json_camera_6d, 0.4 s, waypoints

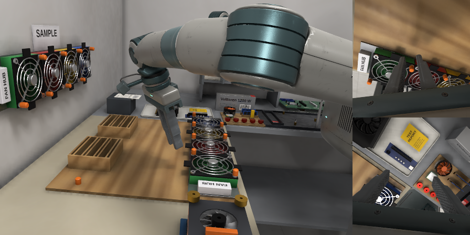R 161 -162 1238, -6 95 30, 89 -8 44, 100. L -3 66 761, 25 86 44, -47 -29 84, 25. Base. Camera 385, 6 -95 -30
{"right": {"position": [0.161, -0.162, 1.238], "rotation": [-0.445, -0.300, 0.844, 0.893, -0.080, 0.442], "gripper": 0.100}, "left": {"position": [-0.003, 0.066, 0.761], "rotation": [-0.850, 0.412, -0.329, -0.466, -0.293, 0.835], "gripper": 0.025}, "base": [0.000, 0.000, 0.000]}

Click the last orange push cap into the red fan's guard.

{"right": {"position": [0.161, -0.162, 1.238], "rotation": [-0.445, -0.300, 0.844, 0.893, -0.080, 0.442], "gripper": 0.100}, "left": {"position": [-0.153, 0.088, 0.699], "rotation": [-0.508, 0.540, -0.672, -0.853, -0.207, 0.479], "gripper": 0.025}, "base": [0.000, 0.000, 0.000]}
